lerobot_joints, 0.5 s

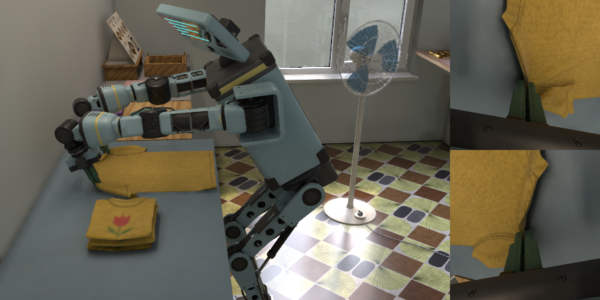R joints 114 -3 -105 14 109 -101 -72, 621 -142 28, -38 -1 -93, 93 0 -37, 2. L joints 114 -8 -106 7 -72 103 -76, 620 130 29, -37 2 -93, -93 2 37, 2. Torso joints 358. Base. Camera 272 1770 853, -7 -91 -40, -100 7 0
{"right_j1.pos": 114.3, "right_j2.pos": -3.4, "right_j3.pos": -105.3, "right_j4.pos": 14.1, "right_j5.pos": 109.2, "right_j6.pos": -101.5, "right_j7.pos": -72.5, "right_grip.pos": 2, "left_j1.pos": 113.5, "left_j2.pos": -8.0, "left_j3.pos": -105.7, "left_j4.pos": 7.4, "left_j5.pos": -71.8, "left_j6.pos": 102.6, "left_j7.pos": -75.9, "left_grip.pos": 2, "t1.pos": 358.4, "forward.pos": 0.0, "left.pos": 0.0, "turn_left.pos": 0.0}

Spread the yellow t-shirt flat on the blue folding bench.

{"right_j1.pos": 114.6, "right_j2.pos": -2.4, "right_j3.pos": -105.9, "right_j4.pos": 16.3, "right_j5.pos": 110.2, "right_j6.pos": -101.0, "right_j7.pos": -71.0, "right_grip.pos": 18, "left_j1.pos": 115.0, "left_j2.pos": -3.1, "left_j3.pos": -107.0, "left_j4.pos": 18.3, "left_j5.pos": -69.4, "left_j6.pos": 100.5, "left_j7.pos": -70.4, "left_grip.pos": 20, "t1.pos": 359.4, "forward.pos": 0.0, "left.pos": 0.0, "turn_left.pos": 0.0}
